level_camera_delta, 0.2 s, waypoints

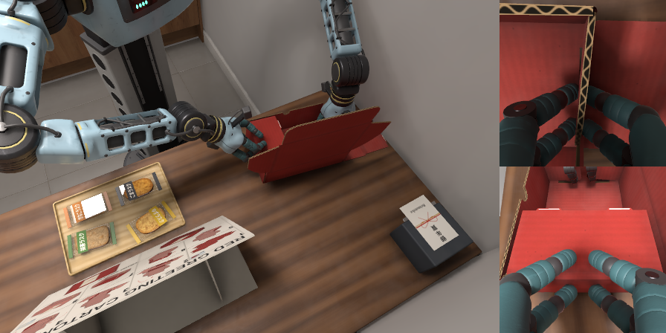R 35 692 469, 68 69 23, 31 0 -95, 10, tips 20 -13 131, 19 13 131, -19 13 131, -19 -13 131. L 254 748 541, 3 99 -11, 95 0 32, 0, tips 18 5 129, 19 -9 132, -19 -10 131, -19 4 129. Base. Camera 774, 3 87 50, 100 -3 0

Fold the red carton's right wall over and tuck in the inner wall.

R502501501501500500499t500500500i500499500m500500501r500500500 L501504501500500500500t500493497i500511496m500511496r500491496 B500500500
